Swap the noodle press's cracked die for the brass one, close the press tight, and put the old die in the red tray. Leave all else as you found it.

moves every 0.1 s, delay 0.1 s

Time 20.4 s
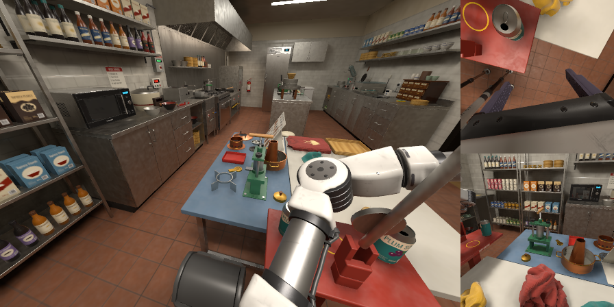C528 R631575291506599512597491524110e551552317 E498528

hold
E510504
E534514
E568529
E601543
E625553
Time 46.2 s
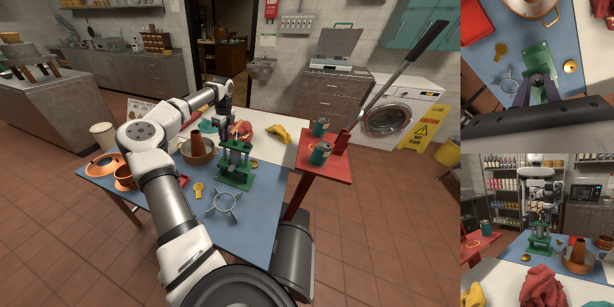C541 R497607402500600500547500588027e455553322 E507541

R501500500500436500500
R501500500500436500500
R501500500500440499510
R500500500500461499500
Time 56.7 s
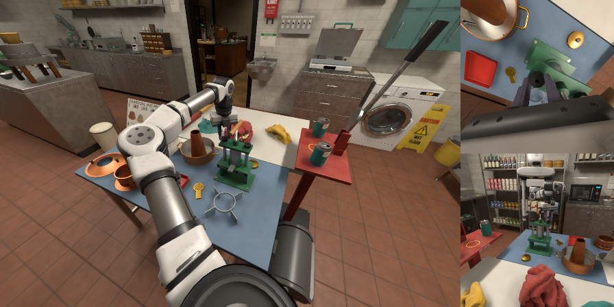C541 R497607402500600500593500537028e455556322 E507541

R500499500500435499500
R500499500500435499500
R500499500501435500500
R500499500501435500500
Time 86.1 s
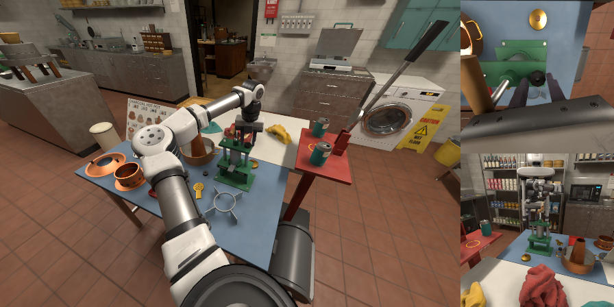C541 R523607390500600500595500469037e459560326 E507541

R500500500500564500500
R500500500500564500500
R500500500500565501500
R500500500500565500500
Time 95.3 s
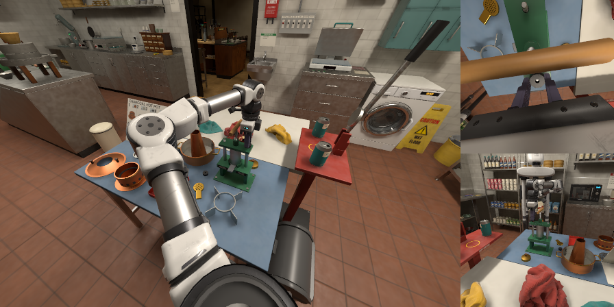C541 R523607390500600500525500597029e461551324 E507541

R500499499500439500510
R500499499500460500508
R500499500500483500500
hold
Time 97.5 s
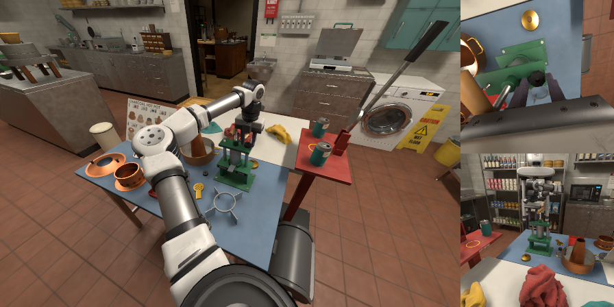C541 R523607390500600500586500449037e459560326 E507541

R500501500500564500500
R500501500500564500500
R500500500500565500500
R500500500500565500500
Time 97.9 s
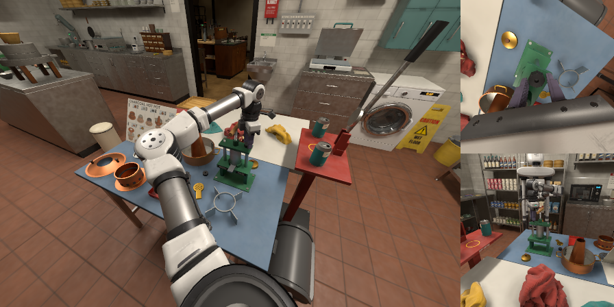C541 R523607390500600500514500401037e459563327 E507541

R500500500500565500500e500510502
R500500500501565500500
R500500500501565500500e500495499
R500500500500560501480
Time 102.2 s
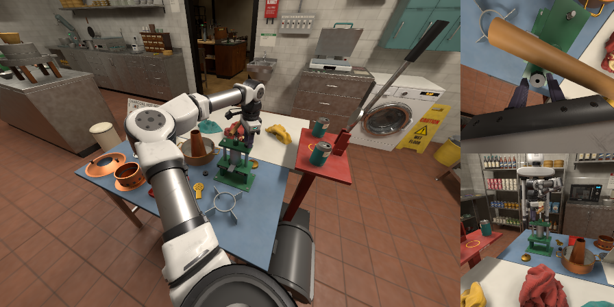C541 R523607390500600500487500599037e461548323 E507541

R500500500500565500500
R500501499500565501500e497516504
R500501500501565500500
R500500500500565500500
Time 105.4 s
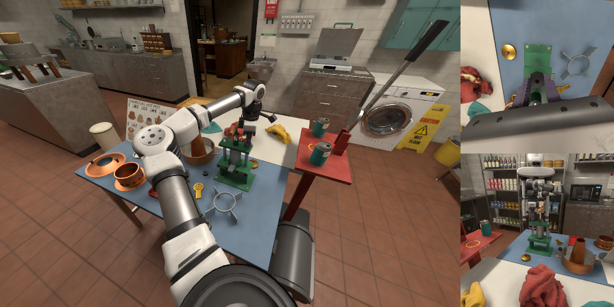C541 R523607390499600500498500400028e460559327 E507541

R499500499499434499500
R499500499500434500500
R499500499500434500500
R499500499500435500500
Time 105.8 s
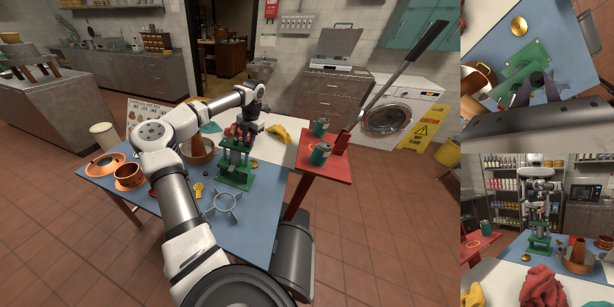C541 R523607390500600500577500436027e460555326 E507541

R500500499500435500500
R500500499499435500500
R500500499499434499500e500496499
R500500499500434499500e499500500
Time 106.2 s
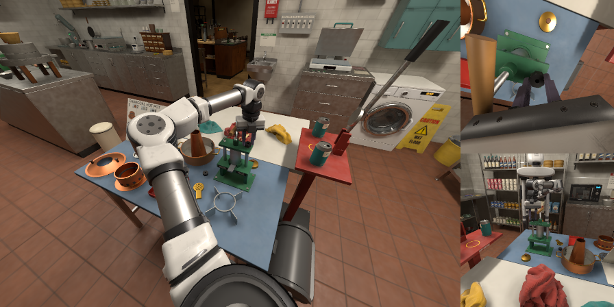C541 R523607390500600500600500508027e461551324 E507541

R499500499500434500500
R499500499500435500500e499501500
R500500499500435500500
R500500499500435499500e499497498
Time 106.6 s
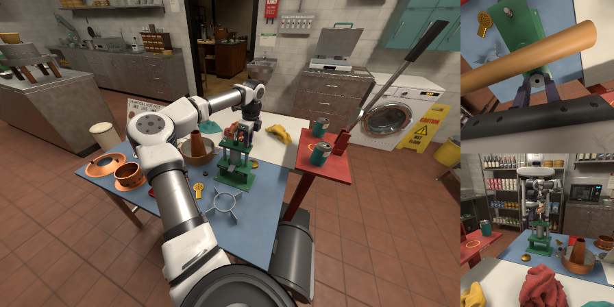C541 R523607390500600500546500589027e461550324 E507541

R500498499500435499500
R499497499500439500500
R499497499499459500500
hold
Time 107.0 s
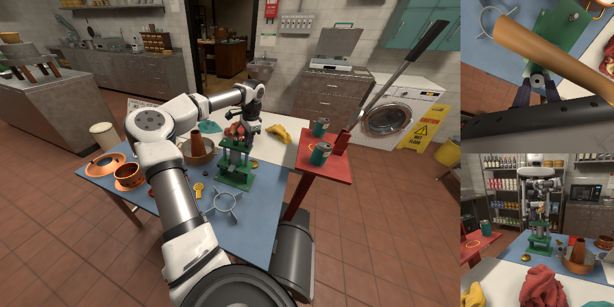C541 R523607390500600501463500593027e461547323 E507541

hold
hold
R500496500
R500491499
R502485498500501500500
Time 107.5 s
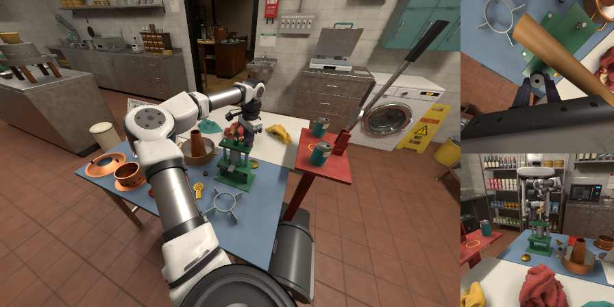C541 R523606390501600500457500590027e462546323 E507541

R506485496500504500500e501501501
R515497491500510500500e500512506
R524514485500517500500e500517508
R531528480500523501500e503517509
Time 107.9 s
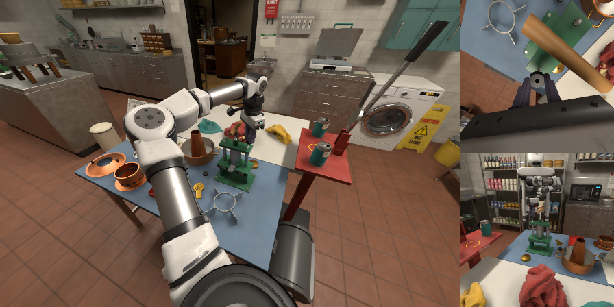C541 R525601389501600500462500593027e462547323 E507541

R535535477500526500500
R537539476500527500500
R538539476500528500500
R537538477500527500500
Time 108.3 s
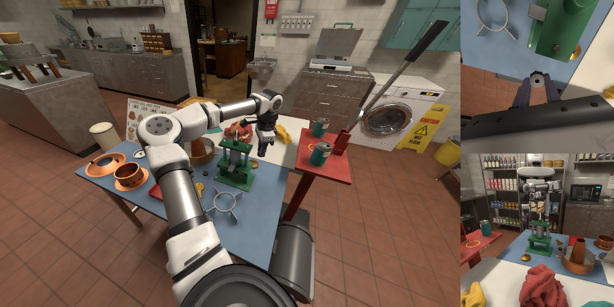C541 R539614380500600500496500600027e464554327 E507541

R535538477500527500500
R530540481500526499500
R524544485500527499500
R513550492500527500500
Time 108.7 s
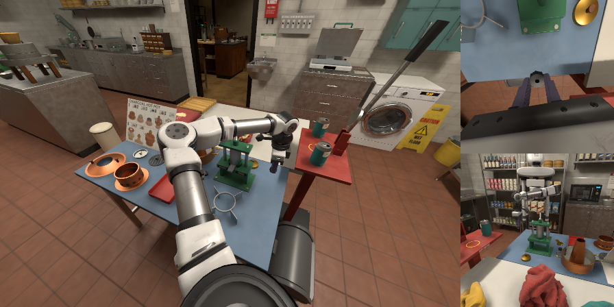C541 R551628371500600500529500596027e471561332 E507541

R505554498500527500500
R499552503500524500500
R497547503500519500500
R498538502501512500500
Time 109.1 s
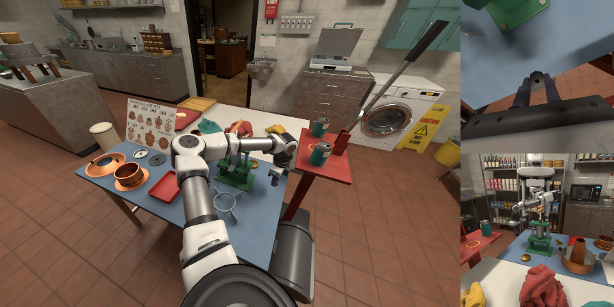C541 R556650369500600499565500576027e474573336 E507541

R499528501501506500500
R499517501
R499510500500501500500
R500505500
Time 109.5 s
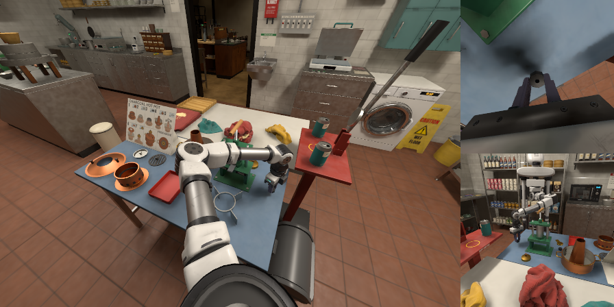C541 R555662369500600500573500568027e474579336 E507541

hold
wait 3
R500500500
R500503500
R500505500
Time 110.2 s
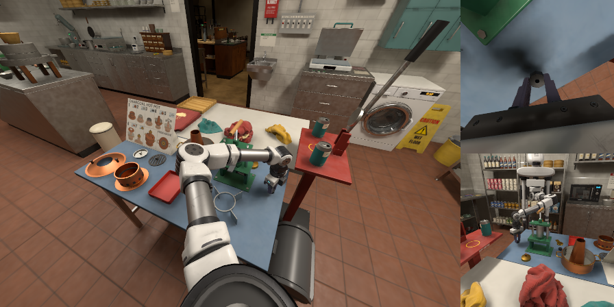C541 R555664369500600500574500567027e475580336 E507541

R500506500
R500505500
R500505500
R500506500
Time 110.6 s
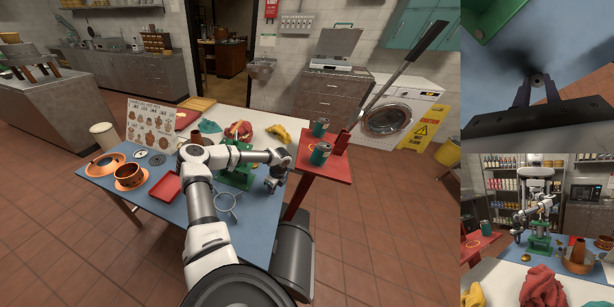C541 R555666369500600500574500567027e475581336 E507541

R500506500
R500500500
hold
hold
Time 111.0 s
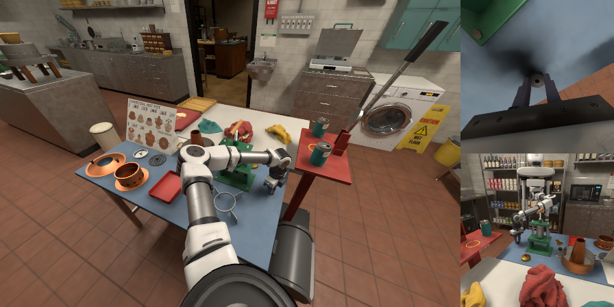C541 R555667369500600500574500567027e475582337 E507541

hold
hold
hold
R500500500500500500513
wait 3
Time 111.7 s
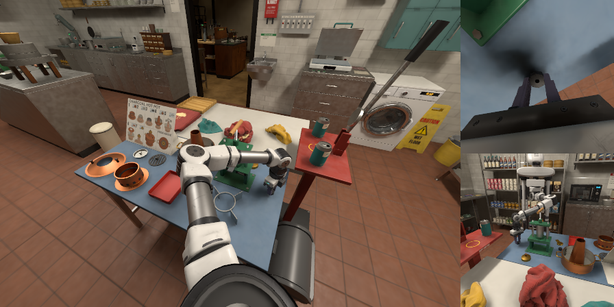C541 R555667369500600500574500567031e475581337 E507541

hold
hold
R500494500
R500485500500500500510
R498472500501502501500
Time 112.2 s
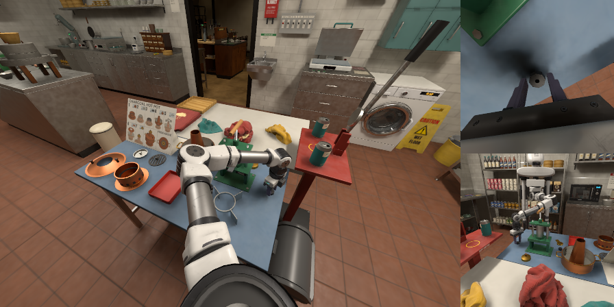C541 R555666369500600500574500567040e475581336 E507541

R494462501502504502500
R488452503505509504500
R482447505508514505500
R478443506510518507500
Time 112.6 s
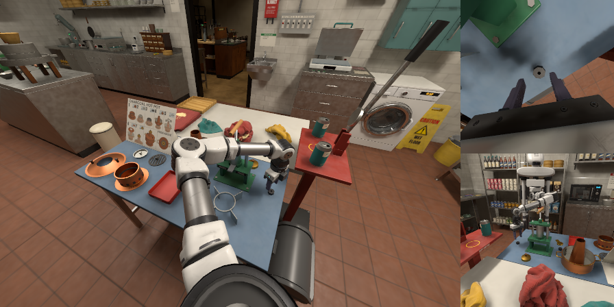C541 R554655370499600502576500565050e472572335 E507541

R476442507511520507500
R475440508512521507500
R475441508513521506500e474474478
R476441508513521505500e469486477
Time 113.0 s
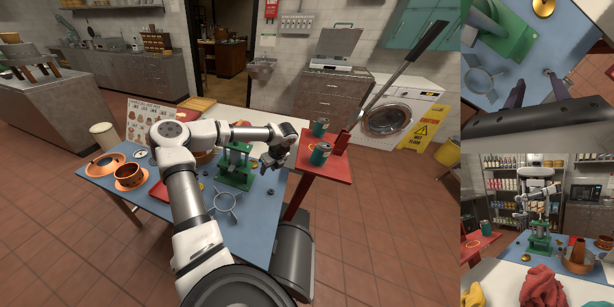C541 R544629373492598520592499540050e465555328 E507541

R477443507513521504500e467498478
R478443508513520503500e468502478
R478443508514520502500
R477444509514520500500
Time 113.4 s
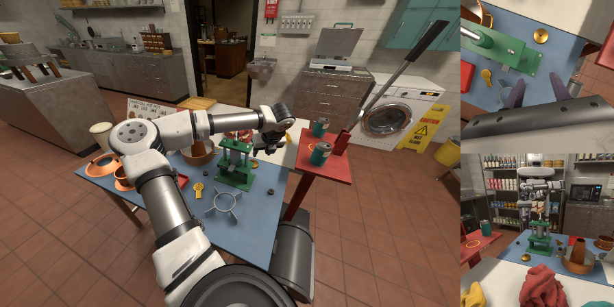C541 R535605376496592540599500511050e453552319 E507541

R475447510514521499500
R468459514514521498500
R461473519514521498500
R457487523513519497500
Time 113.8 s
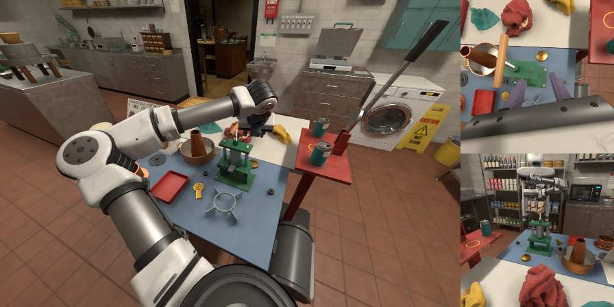C541 R524585380510582556598499482050e439552306 E507541

R459496523511517497500
R471503520508512497500
R484506515505507498500
R496507510502503499500
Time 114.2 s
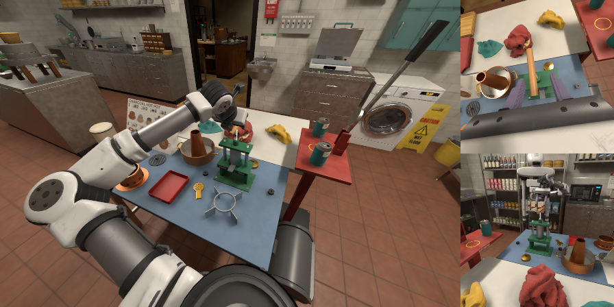C541 R509581389528572563592500460050e427567296 E507541

R500505506
hold
hold
hold
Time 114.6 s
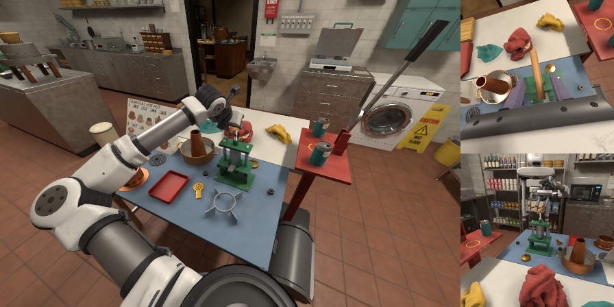C541 R508583392530571564591500458050e426570296 E507541

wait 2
R501503502500500500484
R502506506
R505510511
R506514514
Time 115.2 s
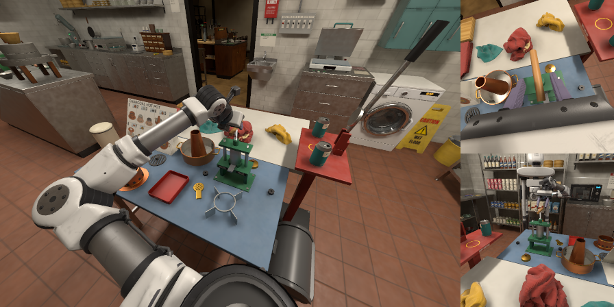C541 R508584393530571564591500458050e427570297 E507541

R507515514
R506514513
R504509509
R502506505
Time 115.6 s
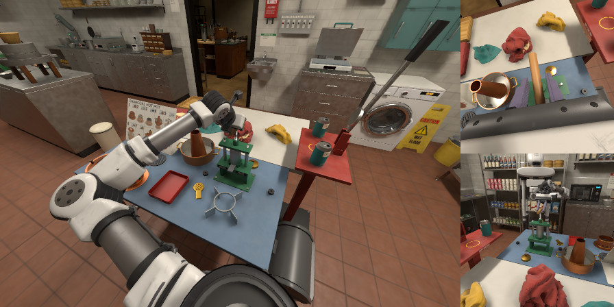C541 R511590398530571564591499458034e429572301 E507541

hold
hold
R500500500
R500500500500500500474
hold
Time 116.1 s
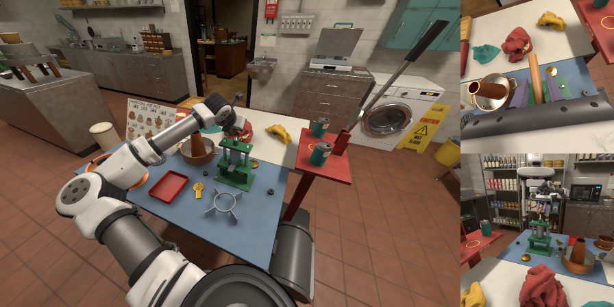C541 R511592399530571564591500458034e430573302 E507541

hold
hold
hold
hold
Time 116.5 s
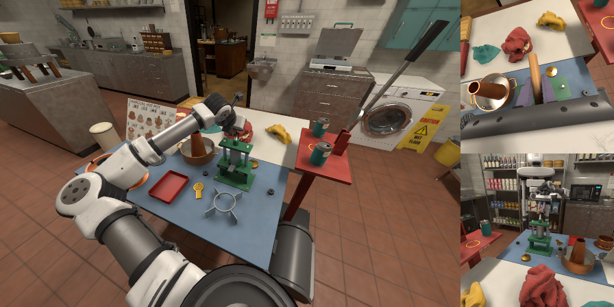C541 R511592399530571564591500458018e430573302 E507541

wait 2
R500496500
R500491500
R500481500
R500474499
R501471496501501500500
